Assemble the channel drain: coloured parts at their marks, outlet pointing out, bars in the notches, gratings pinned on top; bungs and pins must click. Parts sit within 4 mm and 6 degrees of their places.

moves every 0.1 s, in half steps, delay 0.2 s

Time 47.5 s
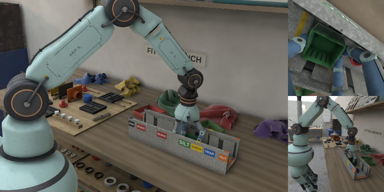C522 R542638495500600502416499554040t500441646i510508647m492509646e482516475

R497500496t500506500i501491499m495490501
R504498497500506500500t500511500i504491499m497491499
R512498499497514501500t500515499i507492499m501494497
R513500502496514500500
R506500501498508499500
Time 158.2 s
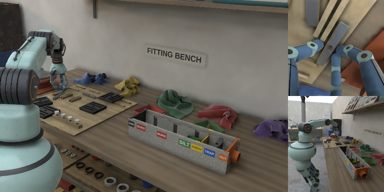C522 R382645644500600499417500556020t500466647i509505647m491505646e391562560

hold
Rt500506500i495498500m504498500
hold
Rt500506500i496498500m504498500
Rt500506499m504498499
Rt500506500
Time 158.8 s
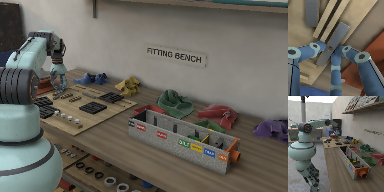C522 R382645644500600500417500556013t500472647i506503648m493503648e391561560

Rt500505499i492496496m507496496
Rt500514494i480489486m520489486
Rt500523488i470483474m530483475
Rt500526486i468482469m532482470
Ri467482470m532482471
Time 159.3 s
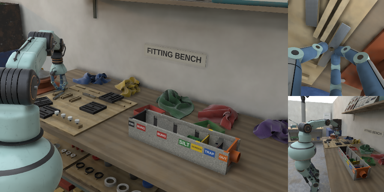C522 R382645644500600499417500556007t500476646i505502647m495502647e391561560

hold
hold
R500490500
R504478497i468482470
R513462488
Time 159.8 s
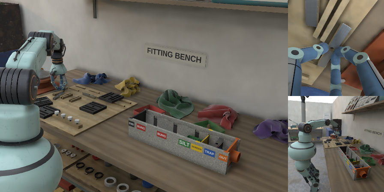C522 R382644644500600500417500556007t500476646i504502647m495502647e391561560

R526448475
R550444456500504500500
R569446439
R581456429498506499500
R587464421498506499500
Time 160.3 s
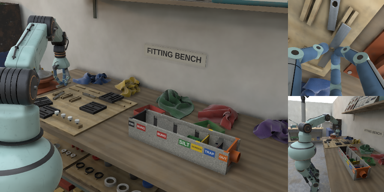C522 R394630633500600500419500558007t500476646i504502647m495502647e397538553

R588472419498506499500
R591476419498506499500
R590480420498508499500
R590482420498508499500
R588486419498508499500
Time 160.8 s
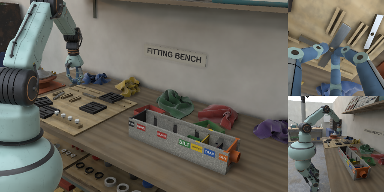C522 R419623611500600500423500564007t500476646i504502647m495502647e410515538

R588488419498508499500
R590488420498508499500
R594488418498508499500
R591490419498508499500
R591492419498508499500
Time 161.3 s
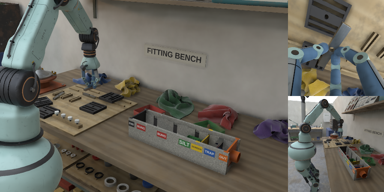C522 R441620590500600500428500569007t500476646i504502647m495502647e420504524

R591492419498510499500
R590492420498510499500
R593494419498508499500
R590494420498508499500
R591494419500510500500
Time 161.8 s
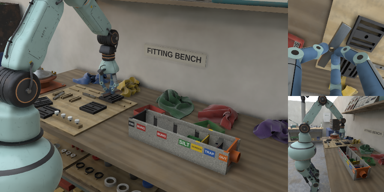C522 R469618565500600500434500575007t500476646i504502647m495502647e429499512

R590494420500508500500
R592496421498508499500
R592496421499508497500
R594496418499508497500
R591496419498508499500
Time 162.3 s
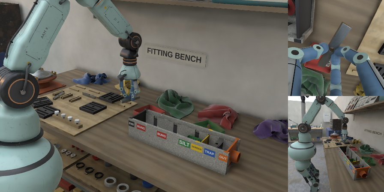C522 R492617545499600501440499580007t500476646i504502647m495502647e439499503

R590496420498508499500
R590498420498508499500
R590498420498508499500
R591500419498508499500
R594502418499506497500
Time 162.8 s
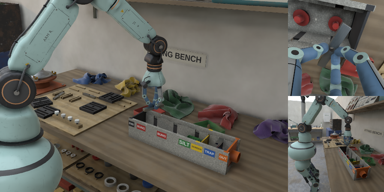C522 R517616522499600500447499584007t500476646i504502647m495502647e451503495

R591502419499506497500
R587504421498506499500
R582510427498506499500
R568518442
R549522457501502498500
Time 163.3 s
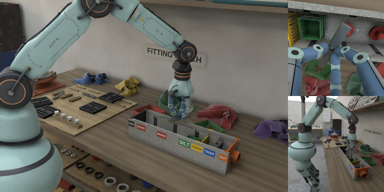C522 R541618499499600500452500588007t500476646i504502647m495502647e466514486

R526524475
R507520495
R499512502
hold
hold
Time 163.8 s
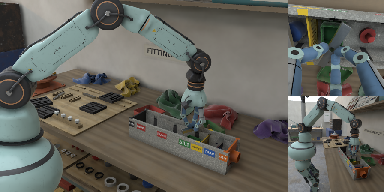C522 R548624494500600500452499588007t500476646i504502647m495502647e471520484

hold
R503500499503500504500
R503504499506498505500
R501510498504500505500
R501516498501498503500
R498514499500484500500
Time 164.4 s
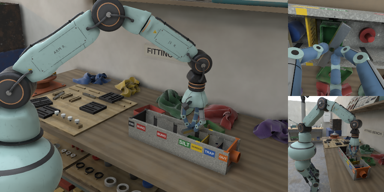C522 R548625493497600503452496588007t500476646i504502647m495502647e473521483

R497508501500470500500
R496504500500462500500
R496502500500462500500
R496500498500462500500
R496502498500464500500
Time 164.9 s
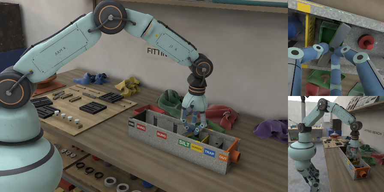C522 R547627493496600502433495574007t500476646i504502647m495502647e474522483

R498504499500480500500
R500504500500494500500
R500508500
R500512500
R500514500
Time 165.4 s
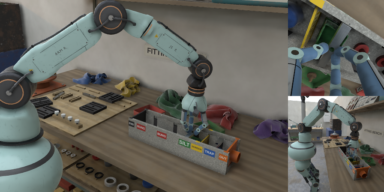C522 R547629493496600502420495559007t500476646i504502647m495502647e474523483

R500514500
R498510499
hold
hold
hold
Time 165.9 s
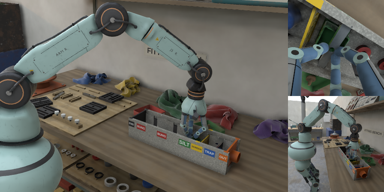C522 R547631493496600502420495559007t500477646i504502647m495502647e475524483

Rt500506496i483490486m517491487
Rt500486499i504503500m497503500
Ri504503500m497503500
Rt500486499
Rt500495501
Rt500502502
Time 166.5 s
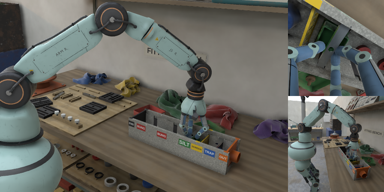C522 R547631493496600502420495560021t500463645i508504647m492504647e475524483

Rt500505502
hold
Rt500502500
Rt500501500
hold
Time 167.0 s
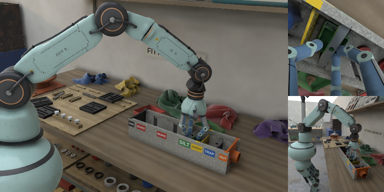C522 R547631493496600502420495560020t500466646i509505647m492505647e475524483

hold
R500490500
R497480505500498500500
R484472519500496500500
R464470535500492500500
R445472555500486500500
R430478575500480500500
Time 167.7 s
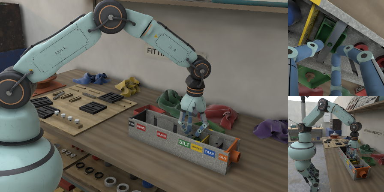C522 R543626497496600502418495557020t500466646i509505647m492505647e471519485

R421486583500474500500
R418490586502472501500
R418494586502472501500
R415498587502468501500
R418500586502466501500
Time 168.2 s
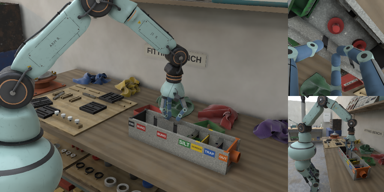C522 R522622519496600501407496536020t500466646i509505647m492505647e457509495

R418502586502466501500
R417502588501466498500
R415502587501464498500
R416504585502464501500
R418506586502464501500
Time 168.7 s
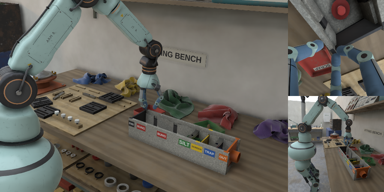C522 R501622541497600500400497506020t500466646i509505647m492505647e445504505

R417506588502462501500
R418506586502462501500
R419508584503464499500
R418508586501464498500
R414508589500464500500
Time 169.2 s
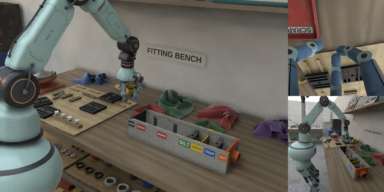C522 R476624568498600500405498468020t500466646i509505647m492505647e436505516

R415510587502466501500
R418510586503468499500
R416510585503468499500
R415512587500470500500
R417516588500472500500
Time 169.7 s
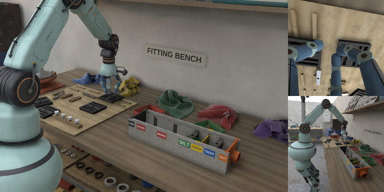C522 R453627592499600499421499439020t500466646i509505647m492505647e427511528

R421520583503474499500
R426522574503478499500
R443526559502484501500
R459530544502490501500
R479528523
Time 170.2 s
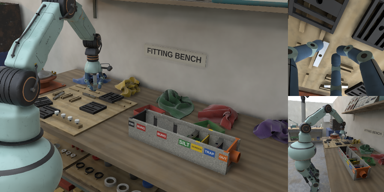C522 R433633613500600499436499423020t500466646i509505647m492505647e418522542

R495522506500498500500
R501512498
hold
R500500500
hold
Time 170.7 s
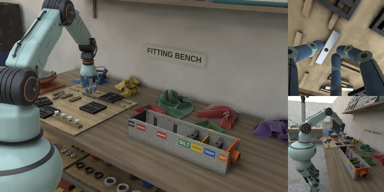C522 R430637616500600499438499421020t500466646i509505647m492505647e417526545

R500502500
R500506500
R500514500
R498524499503500499500
R498532499
R498528499
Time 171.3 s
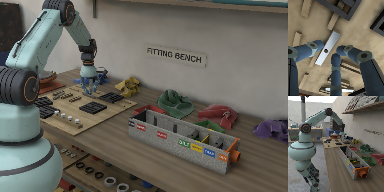C522 R430640616500600500438500421020t500466646i509505647m492505647e417527546

R500518500
hold
R500502500
hold
hold
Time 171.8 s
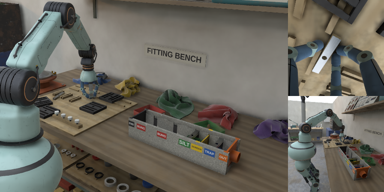C522 R430645616500600500438500421020t500466646i508505647m492505647e417530547

Rt500505500i495497500m504497500
hold
Rt500505500m504498500
Rt500505500
Rt500505500
Rt500501500i497499498m504499498
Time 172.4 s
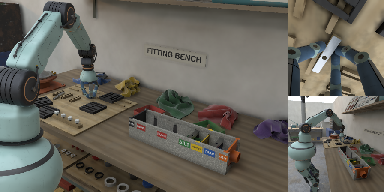C522 R430645616500600500438500421012t500472647i506503648m493503648e417529547

Rt500504498i490495494m510495494
Rt500509496i484492490m516492490
R504502497t500513495i481490487m519490487
R506500492
R511500488
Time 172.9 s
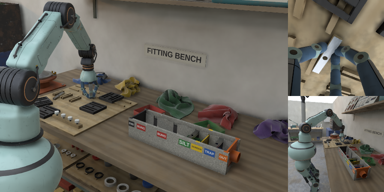C522 R430645616500600500438500421009t500474646i505502647m494502647e417529547

R512500486
R511500488
R506500492
R503500495
hold
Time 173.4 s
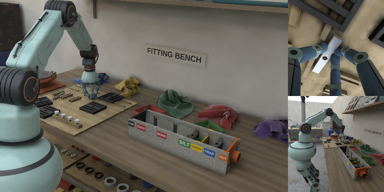C522 R432645612500600500438500421009t500474646i505502647m494501647e418528545

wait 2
Rt500493499i503503500m497503500
Rt500494499
Rt500494499i503503500m497503500
Rt500494500m499502500
Rt500497501
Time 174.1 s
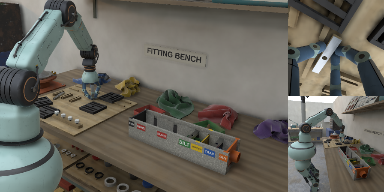C522 R433645612500600500438500421017t500468645i508504647m492504647e419527545

hold
Rt500501501
hold
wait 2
R493500505500502500500
R487500509
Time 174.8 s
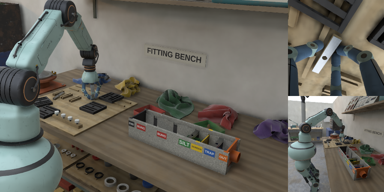C522 R433645612500600500438500421020t500466646i509505647m491505647e419527545

R486500511500502500500
R487500509
R493500505500502500500
R496500503
hold
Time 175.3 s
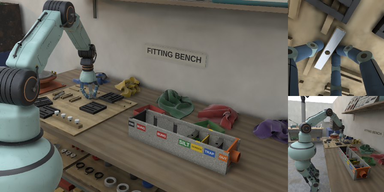C522 R429645614500600500437500423020t500466646i509505647m491505647e417528546

R500500500
Rt500504500i495497500m505498500
hold
Rt500504501m504498500
Rt500504500
Rt500505500
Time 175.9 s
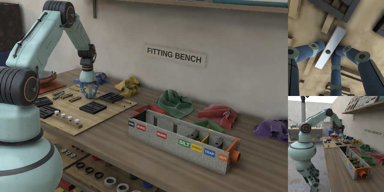C522 R429645614500600500437500423014t500470646i506503648m493504648e417528546

Rt500506498i489495494m510494494
Rt500514494i478488485m521488485
Rt500523489i469483473m531483473
Rt500524488i468483470m533483470
Rt500524488i467482470m533483470
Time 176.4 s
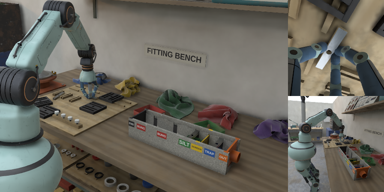C522 R429645614500600500437500423008t500475646i505501647m494501647e417529546

Rm533483470
Ri467483470
hold
R500498500
R500488500
R502476496
R511458488500504500500
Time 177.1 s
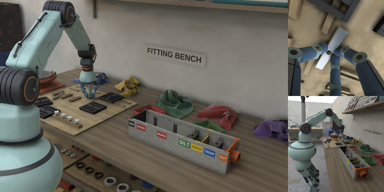C522 R429644615500600500437500423007t500475645i504501647m495501647e417528546

R522442475500508500500
R542436454500512500500
R561440433500518500500
R573450418500522500500
R580458410500524500500
